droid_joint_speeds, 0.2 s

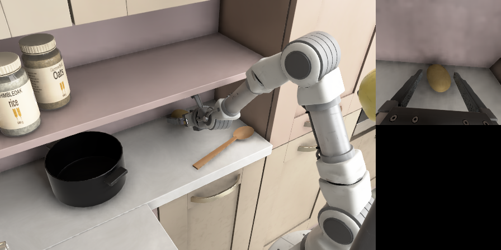R joints -11 23 -1 122 -156 27 -15, 620 58 933, 87 -4 -50, -4 -100 1, 80. Torso joints 182. Camera -182 554 1597, 67 -44 -60, -54 -84 1

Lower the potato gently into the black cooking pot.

[0.07, 0.01, 0.05, -0.01, -0.10, -0.01, 0.08, 0.00, 0.000]
